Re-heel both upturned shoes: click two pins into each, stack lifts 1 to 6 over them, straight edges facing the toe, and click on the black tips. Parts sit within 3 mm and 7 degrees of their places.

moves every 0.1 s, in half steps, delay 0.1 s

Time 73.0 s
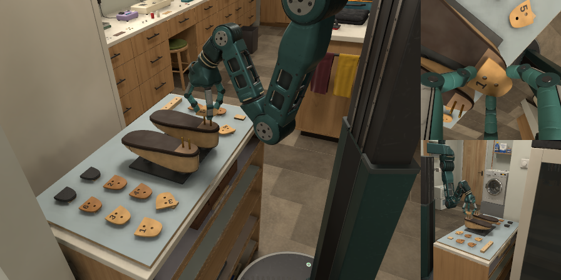C534 R491623473500600500594500466051t500468652i530517652m470517652e537617438

R500506502i483492494m517491494
R499514504i483492494m517491494
R500514502i483492494m517492494
R500510502i483492494m517492494
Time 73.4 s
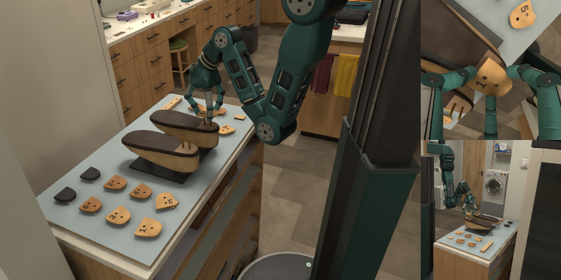C534 R491625473500600500594500466051t500468652i530517652m470517652e538617437

R500512500i483492494m517492494
R500514500i483492494m517492494
R500514498i483492494m517492494
R498514498500498502500i483492494m517492494
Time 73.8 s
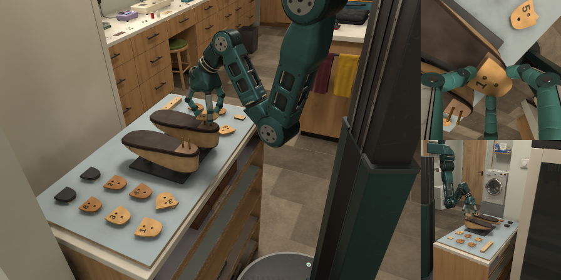C534 R491627473500600500594500466051t500468652i530517652m470517652e539618436

R498518498i483492494m517492494
R500522500500500500500i482492494m517492494
R500524500i482492494m517492494
R500522500i482492494m518492494
